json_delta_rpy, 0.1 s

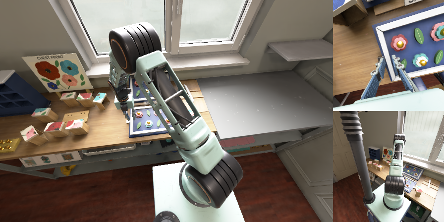R 462 299 59, -5 0 -100, -1 -100 0, 25. Base. Head -8 54. Camera -7 125 740, 58 -8 -81, -14 -99 0

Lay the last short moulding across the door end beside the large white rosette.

{"arm": {"position": {"x": 6.5, "y": -14.7, "z": 13.8}}}
